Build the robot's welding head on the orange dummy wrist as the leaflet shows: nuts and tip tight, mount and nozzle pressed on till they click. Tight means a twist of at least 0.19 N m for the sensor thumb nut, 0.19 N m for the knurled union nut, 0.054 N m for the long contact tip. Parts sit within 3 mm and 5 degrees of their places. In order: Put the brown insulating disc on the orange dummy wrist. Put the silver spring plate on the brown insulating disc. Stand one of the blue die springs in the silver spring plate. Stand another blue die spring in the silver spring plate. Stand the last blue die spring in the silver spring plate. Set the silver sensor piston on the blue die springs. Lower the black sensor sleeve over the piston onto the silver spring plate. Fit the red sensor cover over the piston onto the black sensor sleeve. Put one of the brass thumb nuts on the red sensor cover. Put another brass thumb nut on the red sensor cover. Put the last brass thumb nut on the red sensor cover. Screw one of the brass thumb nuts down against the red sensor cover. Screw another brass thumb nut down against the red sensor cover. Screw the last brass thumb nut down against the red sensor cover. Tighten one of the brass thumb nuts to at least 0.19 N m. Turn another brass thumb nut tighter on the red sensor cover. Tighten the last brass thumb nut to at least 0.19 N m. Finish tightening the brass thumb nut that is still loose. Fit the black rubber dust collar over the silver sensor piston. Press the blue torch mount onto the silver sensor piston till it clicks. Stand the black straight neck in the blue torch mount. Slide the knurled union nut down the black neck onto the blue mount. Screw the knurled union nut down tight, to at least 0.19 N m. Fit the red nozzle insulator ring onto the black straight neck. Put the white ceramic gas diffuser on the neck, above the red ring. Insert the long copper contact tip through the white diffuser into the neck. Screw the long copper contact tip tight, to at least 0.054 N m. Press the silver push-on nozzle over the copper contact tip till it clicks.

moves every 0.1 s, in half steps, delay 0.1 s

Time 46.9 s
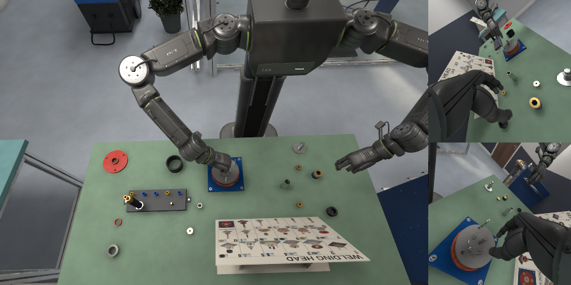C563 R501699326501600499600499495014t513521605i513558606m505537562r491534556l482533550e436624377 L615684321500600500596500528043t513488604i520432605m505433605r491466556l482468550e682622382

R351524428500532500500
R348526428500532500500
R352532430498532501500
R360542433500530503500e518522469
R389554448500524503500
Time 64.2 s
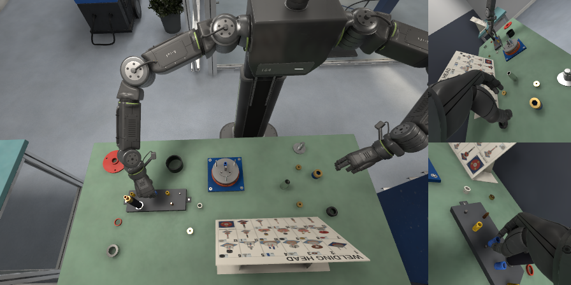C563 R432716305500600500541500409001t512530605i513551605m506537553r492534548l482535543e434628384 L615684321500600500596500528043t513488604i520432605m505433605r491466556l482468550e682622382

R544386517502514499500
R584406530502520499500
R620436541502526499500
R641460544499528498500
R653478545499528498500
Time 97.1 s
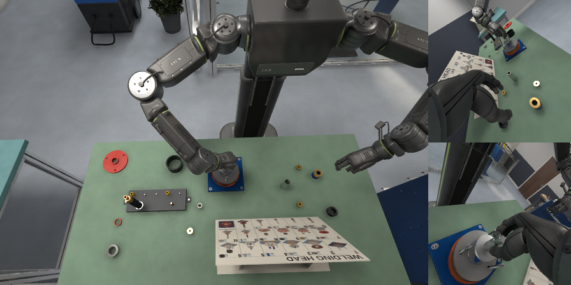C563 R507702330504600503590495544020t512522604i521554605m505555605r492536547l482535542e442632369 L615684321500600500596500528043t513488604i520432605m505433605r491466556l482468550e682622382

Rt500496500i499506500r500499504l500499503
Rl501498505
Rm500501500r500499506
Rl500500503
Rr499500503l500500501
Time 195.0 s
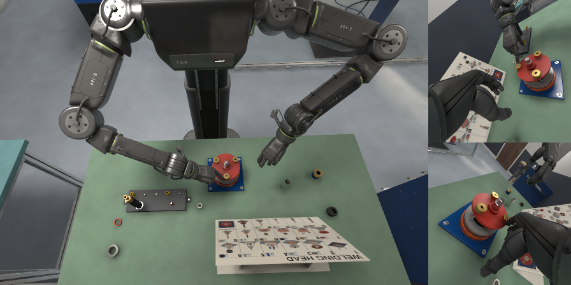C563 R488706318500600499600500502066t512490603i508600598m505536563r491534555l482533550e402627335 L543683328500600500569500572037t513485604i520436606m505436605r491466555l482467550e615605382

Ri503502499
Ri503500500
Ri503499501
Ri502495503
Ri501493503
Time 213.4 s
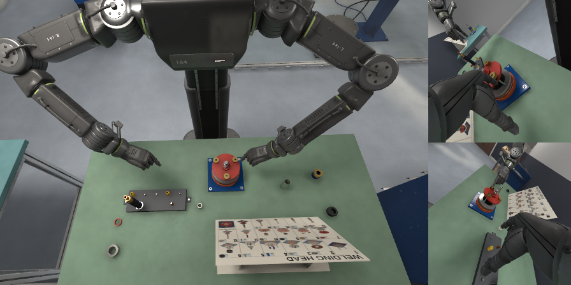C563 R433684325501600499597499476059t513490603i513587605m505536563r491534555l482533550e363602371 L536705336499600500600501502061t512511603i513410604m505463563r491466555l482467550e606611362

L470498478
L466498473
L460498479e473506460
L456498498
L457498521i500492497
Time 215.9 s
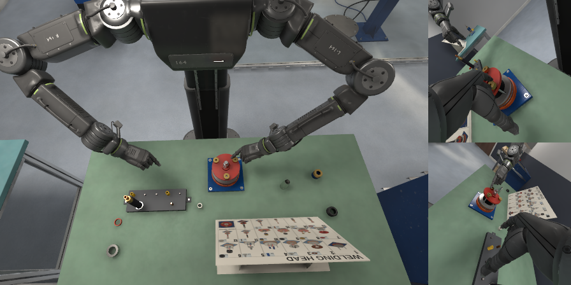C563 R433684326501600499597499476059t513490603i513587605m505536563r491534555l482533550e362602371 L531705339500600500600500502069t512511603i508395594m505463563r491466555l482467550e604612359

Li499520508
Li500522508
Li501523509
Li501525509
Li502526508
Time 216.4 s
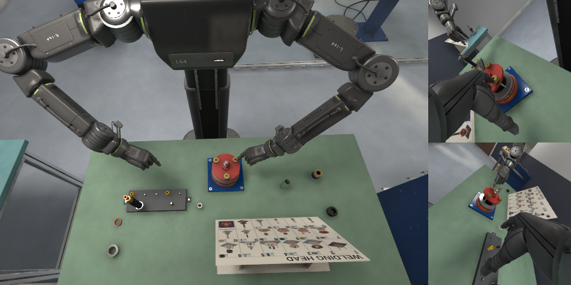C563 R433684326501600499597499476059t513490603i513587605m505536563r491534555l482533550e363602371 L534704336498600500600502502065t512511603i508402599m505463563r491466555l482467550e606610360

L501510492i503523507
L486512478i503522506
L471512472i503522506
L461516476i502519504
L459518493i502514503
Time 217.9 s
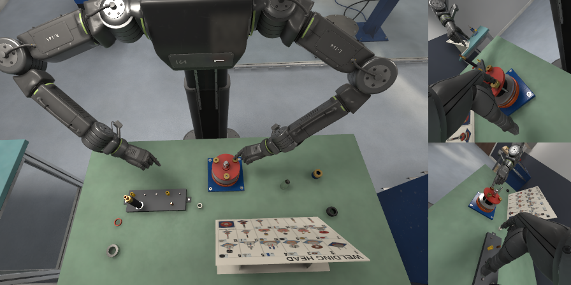C563 R433684326501600499597499476059t513490603i513587605m505536563r491534555l482533550e362602371 L531704337497600500600503503065t512511603i514403600m505463563r491466555l482467550e605611359

L473510475i501518506
L467512492i496518505
L465514512i493515504
L478520527
L497524537i494503500e497510500
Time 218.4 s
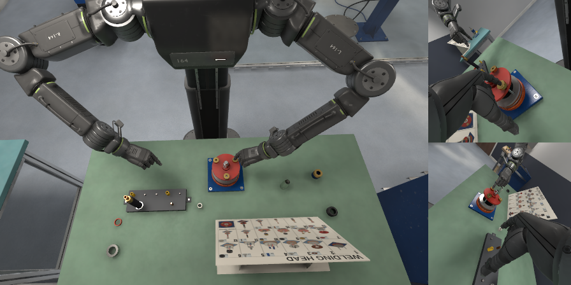C563 R434684326500600499597499476059t513490603i513587605m505536563r491534555l482533550e363602371 L527702334496600500600504502056t512511603i520420607m505463563r491466555l482467550e602611355

L522526534i498497499e507508515
L539526527i500494498e515506527
L552524511i502495499e514502525
L557520496i504500500
L552516487i505508503
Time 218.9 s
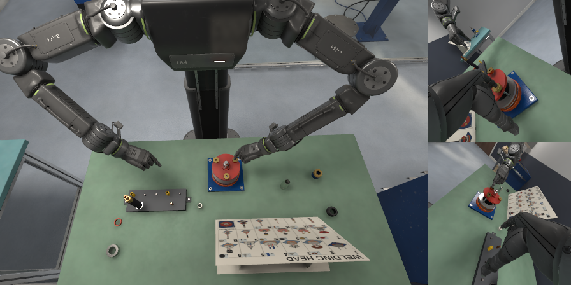C563 R433684325501600499597499476059t513490603i513587605m505536563r491534555l482533550e362602371 L529703338496600499600504504061t512511603i509411603m505463563r491466555l482467550e605611358

L542510487i506516506
L530510492i504520507
Li502521507
hold
hold
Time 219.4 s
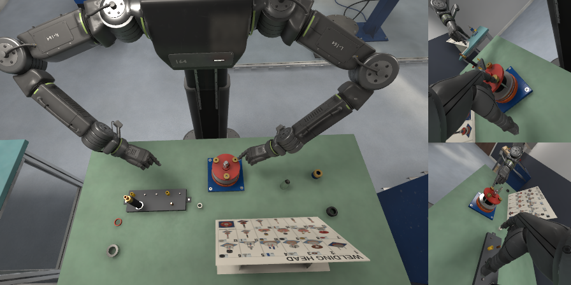C563 R433684326501600499597499476059t513490603i513587605m505536563r491534555l482533550e362602371 L535704336498600500600503503064t512511603i514404601m505463563r491466555l482467550e606610361

hold
L510498502i500521506
L510492502
L508500501i499515504
L503508500i499493499
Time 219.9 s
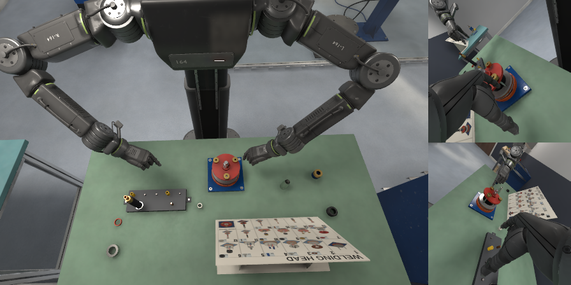C563 R433684325501600499597499476059t513490603i513587605m505536563r491534555l482533550e363602371 L536704336499600500600501503055t512511603i514423607m505463563r491466555l482467550e607610362

L501512502i498489497
L500510503i499491497
hold
hold
hold
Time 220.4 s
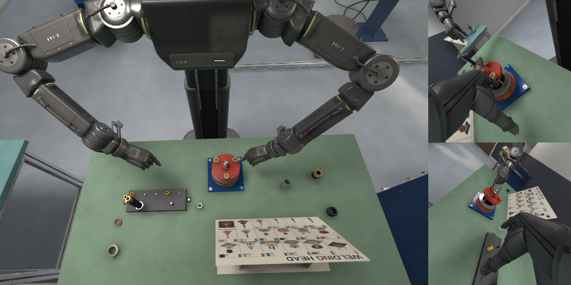C563 R433684325501600499597499476059t513490603i513587605m505536563r491534555l482533550e363602371 L536705336500600500600500503059t512511603i513415605m505463563r491466555l482467550e606610361

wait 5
L497500500
L487500500
L477500498
L473498487
L469498474e477506464
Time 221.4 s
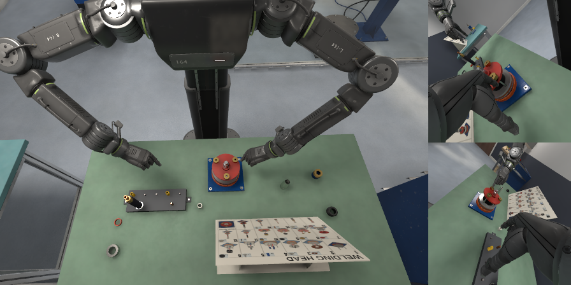C563 R433684325500600499597499476059t513490603i513587605m505536563r491534555l482533550e363602371 L534705336500600500600500503059t512511603i513415605m505463563r491466555l482467550e605611360

L465498475e474506461
L457500487e473504460
L458500510i500495498
L464498529i501493498
L481498543i502490497
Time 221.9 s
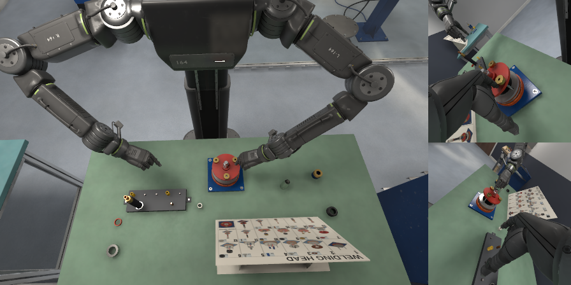C563 R433684325500600499597499476059t513490603i513587605m505536563r491534555l482533550e362602371 L527705332500600500600500503057t512511603i510419606m505463563r491466555l482467550e601612353

L500498552i504488496
L522500547i505494498
L539500530i506500501e523494533
L544502502i505503502e518492524
L539502477i502505502
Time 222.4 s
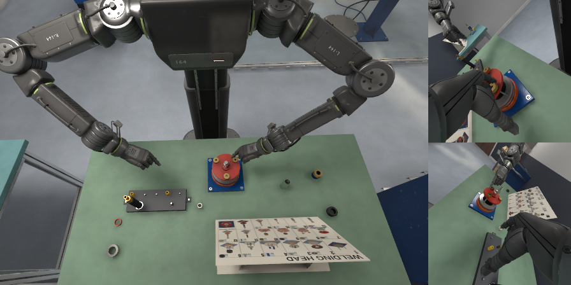C563 R433684326501600499597499476059t513490603i513587605m505536563r491534555l482533550e362602371 L529705339500600500600500503064t512511603i515405601m505463563r491466555l482467550e603612356

L518500460i500506502
L498500454i496507502
L477500461i491508503
L465500472i486507503
L461502489i483505502
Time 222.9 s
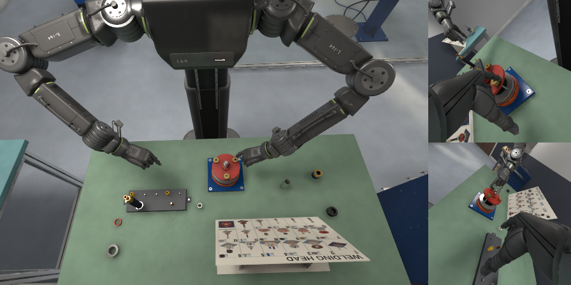C563 R433683326500600499597499476059t513490603i513587605m505536563r491534555l482533550e363602371 L530705335500600501600500500060t512511603i528412604m505463563r491466555l482467550e603612356

L466502503i481502500
L482502516i480497498
L501502523i481496497
L525502520i486502498
L544502515e524490534
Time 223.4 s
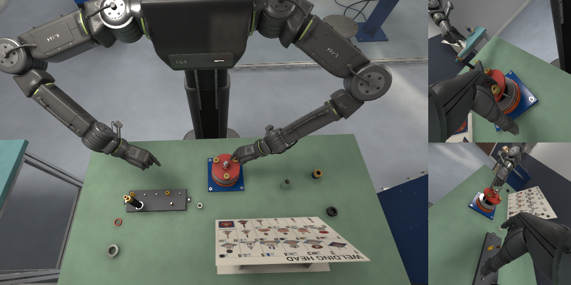C563 R433684325501600499597499476059t513490603i513587605m505536563r491534555l482533550e363602371 L525705338500600500600500501062t512511603i510409603m505463563r491466555l482467550e601613354

L557502496e522488531
L562502480i496509503e519486526
L553502473i495512504
L537502473i493511503
L519502486i499503501
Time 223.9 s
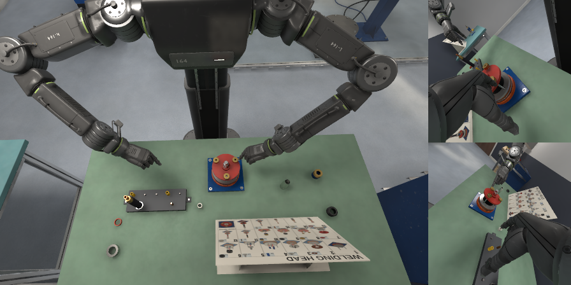C563 R433684326500600499597499476059t513490603i513587605m505536563r491534555l482533550e363602371 L535705337500600500600500502059t512511603i509414604m505463563r491466555l482467550e605611360

Li502497499
Li503496499
Li503496499
Li502496499
hold
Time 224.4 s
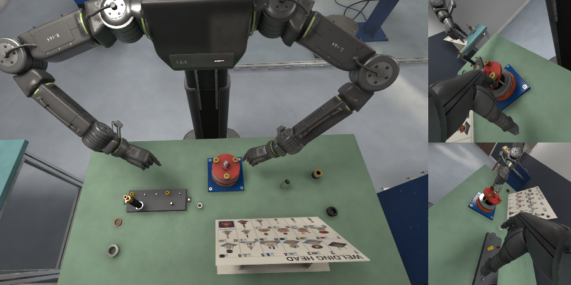C563 R433684326501600499597499476059t513490603i513587605m505536563r491534555l482533550e362602371 L536705336500600500600500503059t512511603i512414605m505463563r491466555l482467550e606610361

hold
hold
hold
R526502509500496500500t500499500i500502499 L500474503t500499501i500501501
R557506514500490500500 L502446499500498500500
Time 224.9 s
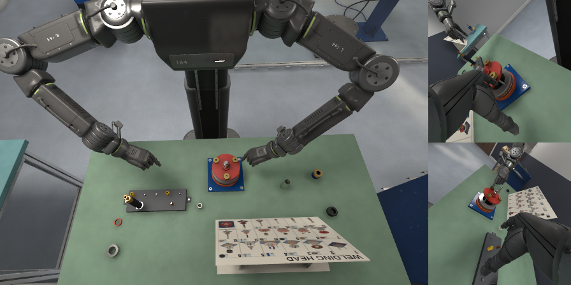C563 R433684325500600499597499476059t513490603i513587605m505536563r491534555l482533550e362602371 L536705336500600500600500503061t512511603i512411604m505463563r491466555l482467550e606610361

R596512523500484500500e530528434 L514412483500484500500
R627516528500478500500 L529394467500470500500
R648518533500474500500 L539398456500460500500
R658520535500472500500 L539416456500460500500
R656526537500474500500 L528446468500470500500
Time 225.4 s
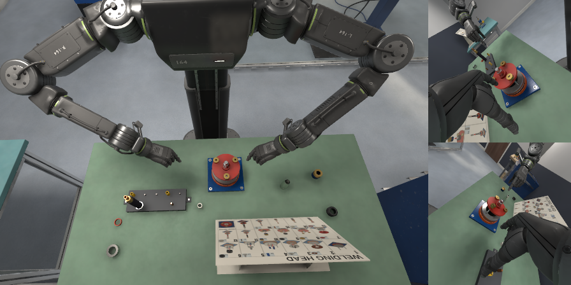C563 R454687330500600500599500489059t512489603i513585605m505536563r491534555l482533550e369608359 L540688331500600500598500518059t512510603i513412604m505463563r491466555l482467550e611602368

R645534533499476498500
R604548526499482498500
R560558517
R525546507
R507528505
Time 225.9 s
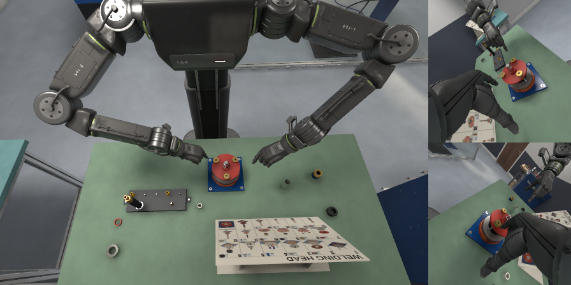C563 R477696334500600500600500502059t512489603i513585605m505536563r491534555l482533550e386622344 L543684327500600500596500528059t512509603i513412604m505463563r491466555l482467550e613599372

hold
hold
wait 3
L500498503
hold
hold
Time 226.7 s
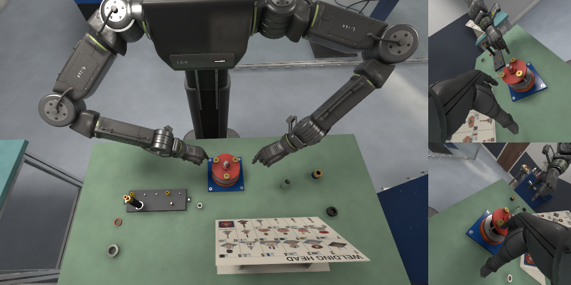C563 R477698334500600500600500502059t512489603i513585605m505536563r491534555l482533550e387624344 L543684327500600500596500528059t512509603i513412604m505463563r491466555l482467550e613599372

R500514503
R500528503
R500540503
R501540502
R510530502
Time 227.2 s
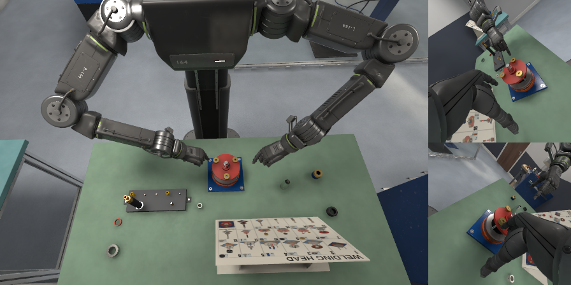C563 R477701335500600500600500502059t512489603i513585605m505536563r491534555l482533550e388626344 L543683327500600500596500528059t512509603i513412604m505463563r491466555l482467550e613599372

R522516504
R527506516
R529500528
R535498528e523520496
R540498518
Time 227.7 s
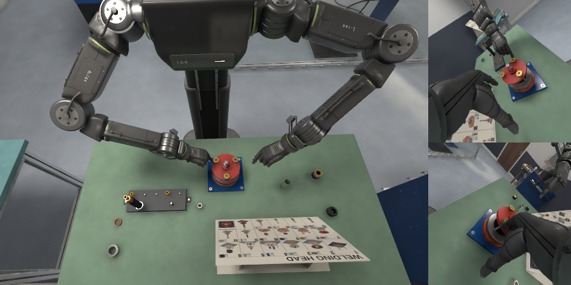C563 R481705336500600500600500502059t512489603i513585605m505536563r491534555l482533550e392630344 L543684327500600500596500528059t512509603i513412604m505463563r491466555l482467550e613599372

R541498496500500500500i500508497
R537498476i499512496
R518498460i498513495
R498500452i496513495
R473500460i494506497 L499500498
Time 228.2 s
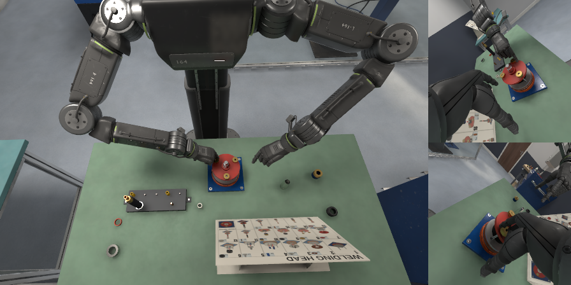C563 R488705336500600500600500503061t513490603i518589604m505536563r491534555l482533550e397632341 L543683328500600500596500528059t512509603i513412604m505463563r491466555l482467550e613599372

R456500477i496501499
R454500505i497498500
R463498527i499495502
R484498543i500494503
R502500548i503493504
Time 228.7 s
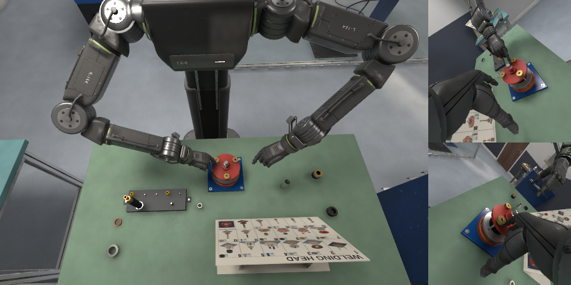C563 R482705332500600500600500502064t512489603i508596600m505536563r491534555l482533550e393629341 L543684327500600500596500528059t512509603i513412604m505463563r491466555l482467550e613599372

R525500547i504494503
R540504540i504499501
R546498505i504505499
R543498479i504511498
R523500459i501514496
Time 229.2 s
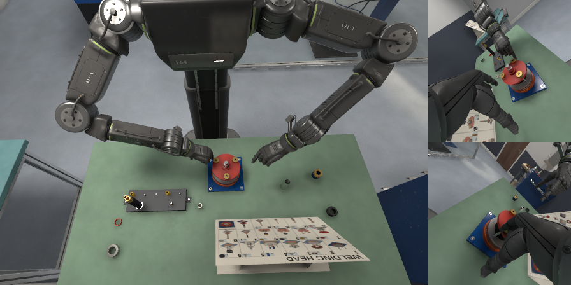C563 R485705339500600500600500502055t512489603i513578607m505536563r491534555l482533550e394632344 L543683328500600500596500528059t512509603i513412604m505463563r491466555l482467550e613599373

R499500450i500512496
R474500461i496506497
R456500480i495500499
R446500505i495496501
R447500527i498494503
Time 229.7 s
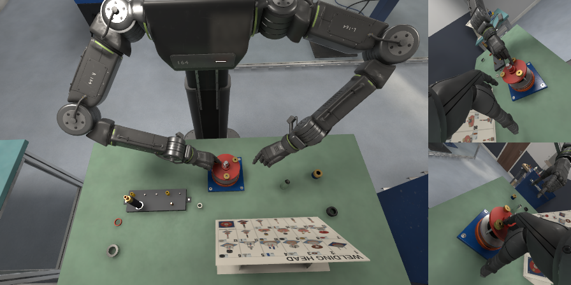C563 R486705331500600500600500503065t513489603i514597600m505536563r491534555l482533550e396630340 L544684327500600500596500528059t512509603i513412604m505463563r491466555l482467550e613599372

R474500544i501493503
R508500549i503496502
R536498535
R548498519i501500500
R546498495i501505499
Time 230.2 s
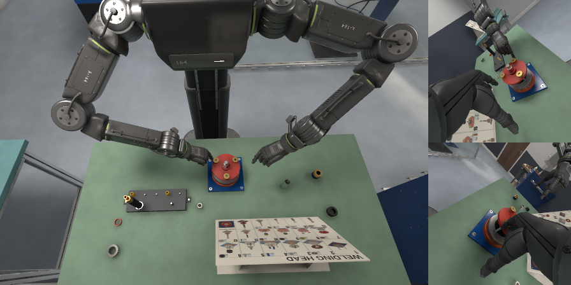C563 R482705338500600500600500502059t512489603i512585605m505536563r491534555l482533550e392631344 L543683328500600500596500528059t512509603i513412604m505463563r491466555l482467550e613599372

R539500477i500509497
R526498475i498510497
Ri498508497
Ri497503498
Ri499499500
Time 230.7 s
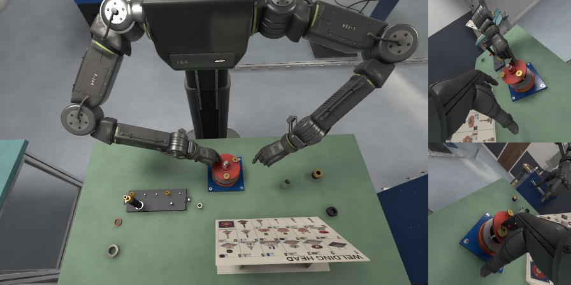C563 R489705335500600500600500503062t513489603i514592603m505536563r491534555l482533550e398633341 L544684327500600500596500528059t512509603i513412604m505463563r491466555l482467550e613599372

Ri499497501
hold
R498500501i500498501
Ri500498501
hold
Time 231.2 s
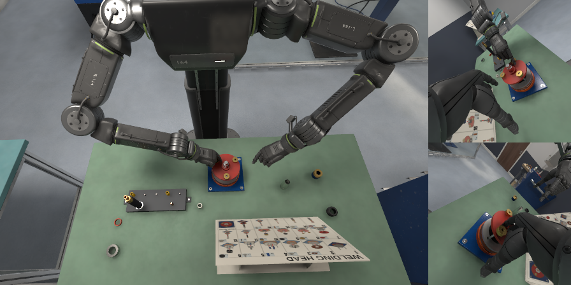C563 R489705335500600500600500502062t512489603i513590603m505536563r491534555l482533550e398633341 L544684327500600500596500528059t512509603i513412604m505463563r491466555l482467550e613599372

R493500492
R486500481i500497501
R475500474e491476489
R462500480e479472494
R455500497i499494502
R455500518i500492503
